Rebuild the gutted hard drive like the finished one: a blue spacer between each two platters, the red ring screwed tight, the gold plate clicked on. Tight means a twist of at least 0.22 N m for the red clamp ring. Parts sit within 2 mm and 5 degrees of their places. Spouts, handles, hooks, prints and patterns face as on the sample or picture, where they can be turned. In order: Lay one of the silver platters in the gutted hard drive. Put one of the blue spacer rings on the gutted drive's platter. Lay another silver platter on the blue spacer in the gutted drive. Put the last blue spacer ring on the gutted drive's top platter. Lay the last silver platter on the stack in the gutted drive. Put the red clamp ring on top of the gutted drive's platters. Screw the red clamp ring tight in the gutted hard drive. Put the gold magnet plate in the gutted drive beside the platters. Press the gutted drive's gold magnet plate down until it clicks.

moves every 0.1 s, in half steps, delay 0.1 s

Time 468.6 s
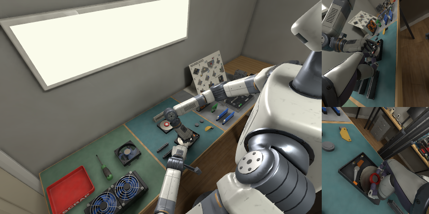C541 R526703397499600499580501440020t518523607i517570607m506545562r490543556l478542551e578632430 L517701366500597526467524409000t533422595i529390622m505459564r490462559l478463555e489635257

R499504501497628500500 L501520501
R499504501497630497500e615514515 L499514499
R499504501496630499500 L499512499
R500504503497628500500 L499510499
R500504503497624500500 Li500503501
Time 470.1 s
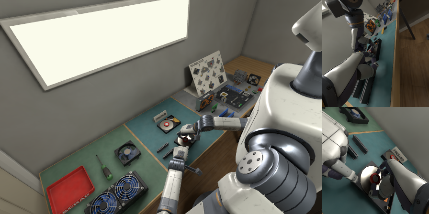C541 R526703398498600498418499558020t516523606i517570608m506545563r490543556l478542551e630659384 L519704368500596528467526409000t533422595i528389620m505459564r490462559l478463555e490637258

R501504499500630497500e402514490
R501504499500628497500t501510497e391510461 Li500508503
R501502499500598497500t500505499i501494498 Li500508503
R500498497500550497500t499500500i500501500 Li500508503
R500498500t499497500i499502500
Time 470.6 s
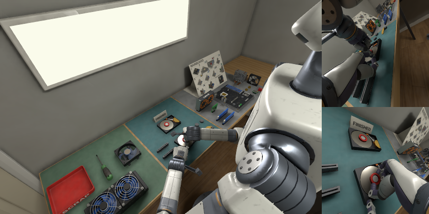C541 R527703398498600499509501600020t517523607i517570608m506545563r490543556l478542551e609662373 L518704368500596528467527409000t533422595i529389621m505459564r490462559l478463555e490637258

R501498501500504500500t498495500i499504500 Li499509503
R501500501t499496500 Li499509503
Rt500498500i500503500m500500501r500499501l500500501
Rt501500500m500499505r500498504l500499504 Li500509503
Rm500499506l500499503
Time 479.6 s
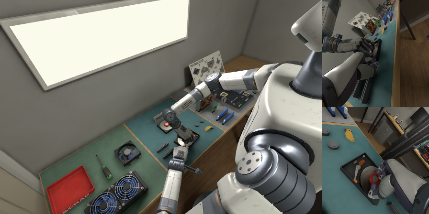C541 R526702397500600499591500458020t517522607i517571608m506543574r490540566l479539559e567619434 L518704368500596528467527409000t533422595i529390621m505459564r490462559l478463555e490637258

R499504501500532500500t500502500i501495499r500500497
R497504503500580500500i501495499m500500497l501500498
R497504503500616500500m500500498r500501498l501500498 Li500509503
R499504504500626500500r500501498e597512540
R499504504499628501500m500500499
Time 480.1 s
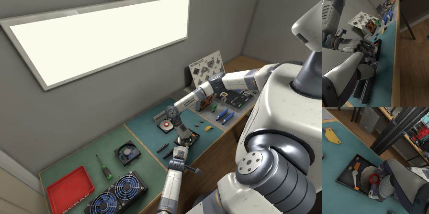C541 R526702397500600500564500423020t516522606i517570607m506543571r490540563l479539557e576622438 L519704368500596528467527409000t533422595i528390621m505459564r490462559l478463555e490637258

R499506504499630501500
R499504504499622501500e605498528
R499504504499612501500
R499504504499602501500
R500504503497596500500e583520491
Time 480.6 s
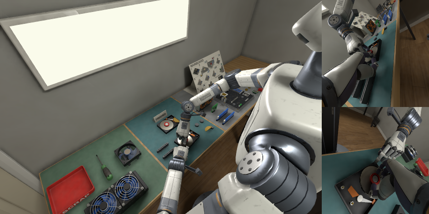C541 R526702398500600501464501407020t517522606i517570607m506543570r490541562l479540556e601622445 L519704368500596528467527409000t533422595i528390621m505459564r490462559l478463555e490637258

R500504500497594500500e592552463
R501504501499592501500e590570442
R501506501500594503500 Li500509502
R501506501500596500500
R500504500500604500500
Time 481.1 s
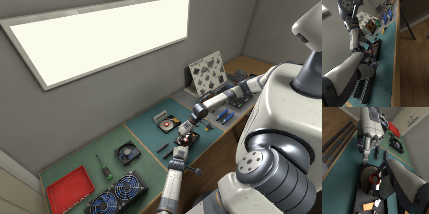C541 R526702398500600500408500461020t516522606i517570607m506543570r490541562l479540556e621633437 L519704368500596528467527409000t533422595i529390621m505459564r490462559l478463555e490637258

R500506500500616500500
R500504500501626501500 Li500510503
R501504501501630501500
R501506501501630499500e458570329
R501506499501630499500e428548363
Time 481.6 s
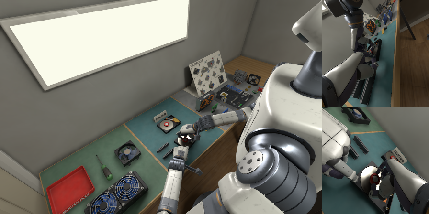C541 R526702398499600499417500556020t516522606i517570607m506543570r490541562l479540556e628654404 L519704368500596528468527409000t533422595i529391621m505459564r490462559l478463555e490637258

R501506499501630499500e407530401
R500504500501630499500
R499502499501602499500i500498500 Li500510504
R500502497501556499500t500501500i500501500e449502455
R500500500501518499500t500498500i500502500
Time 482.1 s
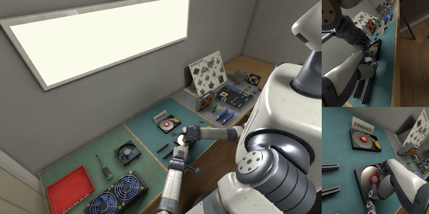C541 R527702398499600500508500600020t516522607i517570607m506543570r490541562l479540556e608662375 L519704368500596528468527409000t533422595i529391621m505459564r490462559l478463555e490637258

Rt499495500i500503500 Li500509503
hold
Rt500498500m500500501r500500501l500500501
Rm500500503r500500502l500500502
R499502501500492500500i499501500
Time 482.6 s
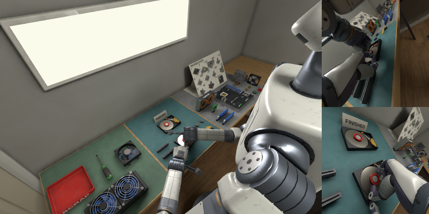C541 R527702398500600500516500599026t515518606i517574608m506543570r490541562l479540556e606662374 L518704368500596528468527409000t533422595i529391622m505459564r490462559l478463555e490637258

R499502501500452500500m500500503r500500502l500500502
R500502503500406500500r500500502
R500500503500380500500e594478622
R500500503500374500500m500500501r500499501l500500501
R499500501499372501500r500499501
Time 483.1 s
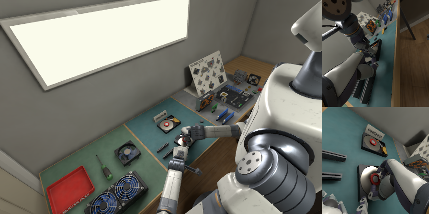C541 R526703398500600501464499593026t516518606i516575608m506543574r490541565l479540558e618660388 L518704368500596528467527409000t533422595i529390622m505459564r490462559l478463555e490637258

R497500500499374501500l500499501e548428656
R497498500499372501500 Li500508502
R499498501497374500500
R499498501497386500500
R497498503497396500500
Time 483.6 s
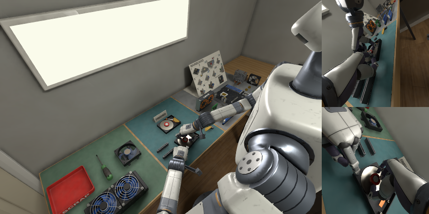C541 R526703398500600501400500510026t516518606i516575608m506543574r490540566l478539560e627643425 L518704368500596528468527409000t533422595i529390621m505459564r490462559l478463555e490637258

R497498503497406500500
R496498504499414501500
R497498503499418501500
R497500503497416500500
R497500500499412499500 Li499508503
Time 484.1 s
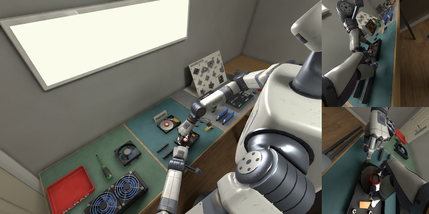C541 R526703398500600501425501434026t516518606i516575608m506543574r490540566l478539560e613624444 L518704368500596528467527409000t533422595i529390621m505459564r490462559l478463555e490637258

R496498499499406499500
R497498497500396500500
R499500499500384500500e398500480
R499500499500376500500
R499500499500372500500t500501500i500499500
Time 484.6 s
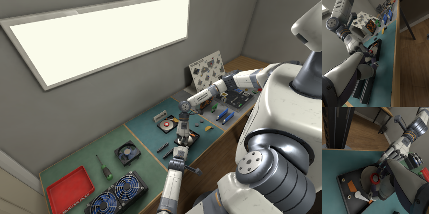C541 R526703398500600500500500400026t516518606i516575608m506543574r490540566l478539560e593623443 L519704368500596528467527409000t533422595i529390621m505459564r490462559l478463555e490637258

R500500497501372499500t501505500i501495500e390490459
R500500500503374497500
R499500501503402497500i501495500 Li500509503
R499502501501452499500t500499500i499500500
Rt500501499i500497499m500500499r500500499l501500499
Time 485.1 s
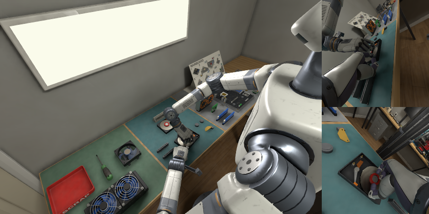C541 R526702397500600499587499450020t517522607i517571608m506543574r490540566l478539560e569620434 L518704368500596528467527409000t533422595i529390621m505459564r490462559l478463555e490637258

R500504503m500500497r500501498l501501498
R499504501500530500500t500502499i501495499r500500497
R497504503500578500500t500503500i501495499m500500497l500500498e549508524
R497504503500614500500i501494499m500500498r499500498l500500498
R497504503500626500500m500500498r499501498
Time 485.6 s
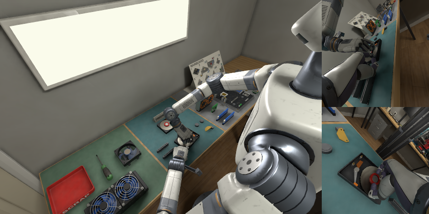C541 R526702397500600500577500436019t517523606i517570607m506543571r491540564l479540558e572621436 L518704368500596528467527409000t533422595i529390621m505459564r490462559l478463555e490637258

R499504504500628500500t501504499i501493498m500500498r500501498l500501498e609508539
R499506504500628500500t501505499m500500498r500501498
R499504504499622501500i501492498m500501498r500501498l500501498
R500504506499610501500t500506498i501491497m500501498r500501498
R500504506499602501500
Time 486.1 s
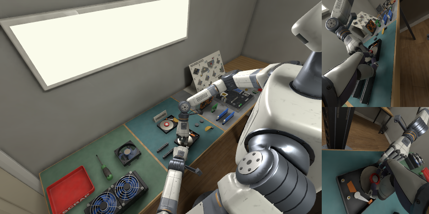C541 R526702397501600500480501402019t517523606i517570607m506544568r490541561l479540555e598623444 L518704368500596528468527409000t533422595i529390621m505459564r490462559l478463555e490637258

R500504503499596501500t500507498i501490497m500500498r500501498l500500498e578516491
R500504500499594501500e590548464
R501504501499592501500t500509498i501489496m500500498r500501498e589570441
R501506501500594500500
R500506500500598500500t501510497i502488495m500501498r500501498l500501499
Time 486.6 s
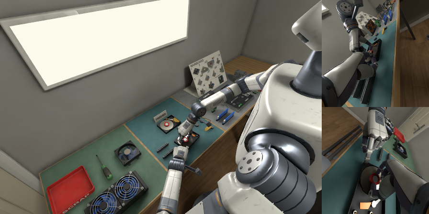C541 R526702398500600500414500449019t517523606i517570608m506544566r490542558l478541552e618630439 L519704368500596528467527409000t533422595i529390621m505459564r490462559l478463555e490637258

R500506500500606500500
R500506500500618500500
R500504500501626501500
R500504500501628501500
R500504500500628500500e456568329 Li501508502
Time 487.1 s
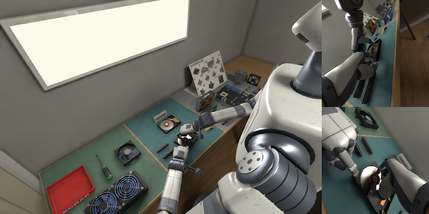C541 R526702398500600499408500539020t517523606i517570608m506545564r490543556l478542551e629651411 L519704368500596528467527409000t533422595i528390622m505459564r490462559l478463555e490637258

R501506499501628499500e426544369
R500506500501628499500e405526402
R500504500501628499500m500500499l500500499e393516407
R499502499501598499500t500505499i501494498
R499500499501550499500t500499500i500501500m500500501l500500501
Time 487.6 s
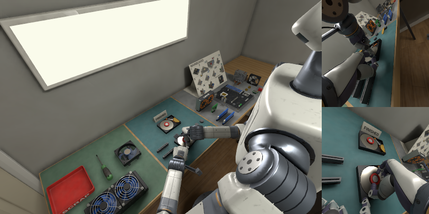C541 R527703398499600500494500600020t517523606i517570608m506545563r490543556l478542551e611662379 L518704368500596528468527409000t533422595i529390621m505459564r490462559l478463555e490637258

Rt500497500i500502500m500500501l500500501
Rt499495501i499504500
Rt500497500 Li499509503
Rm500499502r500499502l501500501
Ri500501500m500499505r500498503l501498503
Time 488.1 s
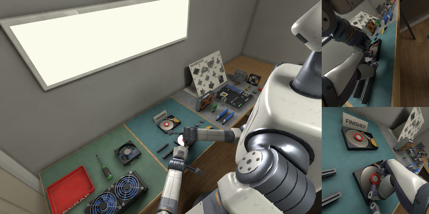C541 R527703398500600500516500599026t516519607i516574608m506545564r490543556l477542552e606662373 L518704368500596528468527409000t533422595i529390621m505459564r490462559l478463555e490637258

R499500501500490500500m500500506r500496505l501497504
R500500503500448500500m500500506r500498506l501498505
R500502503500402500500m500499505r500500504l500500503e582490594
R502502504500376500500m500499504r500501503l500501503
R500500503500370500500r500500502l500500502e588460646
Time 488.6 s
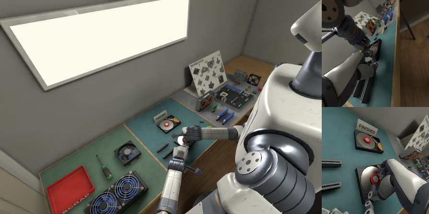C541 R526702398500600501483500599025t517519606i516575608m506544572r490540563l479539557e613662382 L518704368500596528467527409000t533422595i529390621m505459564r490462559l478463555e490637258

R499500501499372501500r500500502 Li500509504
R497500500499372501500r500500502
R499500499497372500500l501500501e519408658
R500498500497376500500 Li500507503
R499498504497386500500
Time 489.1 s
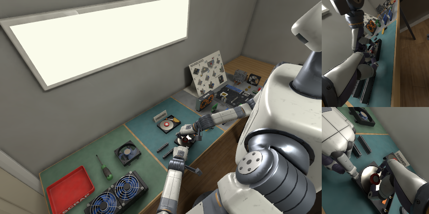C541 R526703397501600501404500527025t517519606i516575608m506543574r490541566l478539559e627647419 L518704368500596528468527409000t533422595i529390622m505459564r490462559l478463555e490637258

R499498504499398501500 Li500508502
R497498503499406501500
R496498504497414500500 Li500507502
R496500504497418500500 Li500508502
R497500503497416500500 Li500509502
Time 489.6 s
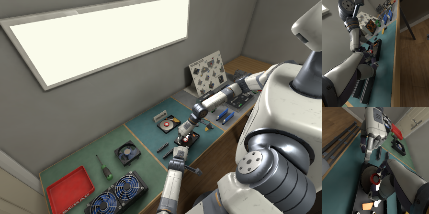C541 R526703398500600501418501442025t517519606i516575608m506543574r490541566l479539560e615626443 L518704368500596528467527409000t533422595i529390622m505459564r490462559l478463555e490637258

R497500500499408499500
R496498499500400500500
R497498497500390500500
R499500499499380499500e395500478 Li499509503
R499500499499372499500
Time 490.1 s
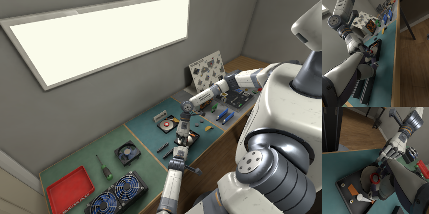C541 R526703398500600501487500401025t517519606i516575608m506543574r490541566l479539560e597623444 L518704368500596528467527409000t533422595i529391621m505459564r490462559l478463555e490637258

R499500499500372500500t500503500i500496500
R500500497501372499500t500504500i500495500e394486458
R500500500503374500500i501495500
R499500501503410500500i501495500 Li500509503
R499502501501458499500t499499500i500498499
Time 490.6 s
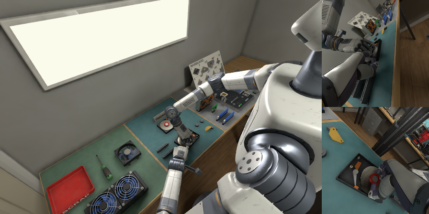C541 R526702397500600499582500443020t517522606i517571608m506544574r490541566l479539560e571621435 L518704368500596528467527409000t533422595i529390621m505459564r490462559l478463555e490637258

Rt500501499i501496498m500500499r500500499l500500499
R499506504501502499500t500503499i501495498m500500498r500500498l500500498
R497506503501536501500r500500497
R497506503501580501500i501494499m500500498l500500498e552510527
R499506504500608500500t501503499m500500498 Li500509503
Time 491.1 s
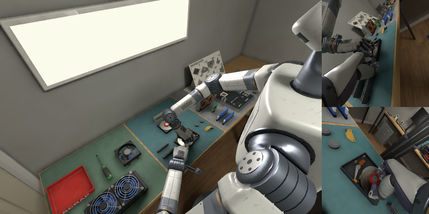C541 R526702397500600500588500452019t516523606i517570607m506544572r490541564l479539558e569621434 L518704368500596528467527409000t533422595i529390621m505459564r490462559l478463555e490637258

R499506504500618500500t501504499i501493499r500500499
R499506504500618500500l500501499e600508537
R500506506500618500500
R500506506499618501500t501506498i500492498m500500499r499501499
R500506506499616501500i501491497m500500498r499501498l500500499
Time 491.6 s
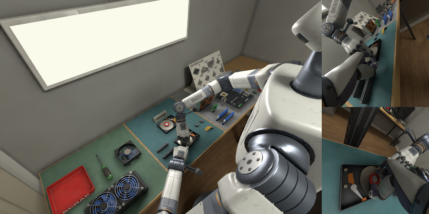C541 R526702397501600500510500401019t516523606i518570607m506544570r490541563l479540556e590623442 L518704368500596528468527409000t533422595i529390621m505459564r490462559l478463555e490637258

R502506504499606501500
R502506504500596500500t502508498i502490497
R503506503500586500500
R501506501499584501500t502509497i501489497m500500499r500500499l501500499
R503508500499582501500 Li500509504
